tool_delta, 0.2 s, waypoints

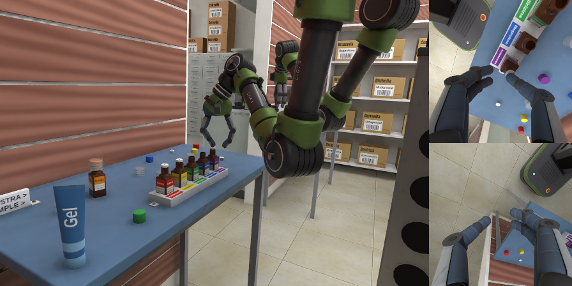R 291 93 1282, 0 100 -7, 4 -7 -100, 33, tips 0 -25 146, 12 24 146, -12 24 146. L 20 192 884, 6 100 0, -99 6 11, 21, tips 0 18 145, 12 -21 146, -12 -20 147. Base. Camera 1091, 1 22 98, 100 -4 0

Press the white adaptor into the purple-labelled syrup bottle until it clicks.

R499499500500500500501t500500500i500500500m500500500 L494502491501500500513t500514505i500500500m500499500 B500500500
